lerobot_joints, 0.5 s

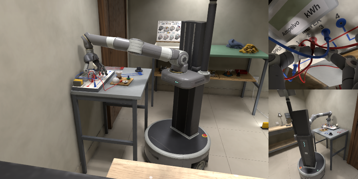R joints 5 71 -83 64 29 129 65, 608 -364 870, 1 20 -98, -100 -3 -2, 4, tips 0 -16 158, 30 97 176, 0 11 161, -30 95 176. Torso joints 608. Base. Camera 1254 1045 1396, -54 -74 -39, -80 59 -1
{"j1.pos": 5.0, "j2.pos": 71.1, "j3.pos": -82.7, "j4.pos": 63.8, "j5.pos": 28.7, "j6.pos": 128.8, "j7.pos": 64.6, "grip.pos": 2, "thumb_x.pos": 0.0, "thumb_y.pos": -15.5, "thumb_z.pos": 158.5, "index_x.pos": 30.3, "index_y.pos": 97.2, "index_z.pos": 175.7, "middle_x.pos": 0.0, "middle_y.pos": 11.3, "middle_z.pos": 160.6, "ring_x.pos": -30.3, "ring_y.pos": 94.8, "ring_z.pos": 176.0, "t1.pos": 607.7, "forward.pos": 0.0, "left.pos": 0.0, "turn_left.pos": 0.0}

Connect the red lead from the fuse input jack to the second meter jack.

{"j1.pos": 5.6, "j2.pos": 72.0, "j3.pos": -82.1, "j4.pos": 63.0, "j5.pos": 29.1, "j6.pos": 128.7, "j7.pos": 65.0, "grip.pos": 0, "thumb_x.pos": 0.0, "thumb_y.pos": 4.5, "thumb_z.pos": 144.5, "index_x.pos": 30.3, "index_y.pos": 97.4, "index_z.pos": 175.6, "middle_x.pos": 0.0, "middle_y.pos": -19.7, "middle_z.pos": 137.6, "ring_x.pos": -30.3, "ring_y.pos": 95.5, "ring_z.pos": 175.9, "t1.pos": 607.4, "forward.pos": 0.2, "left.pos": 0.0, "turn_left.pos": 0.0}
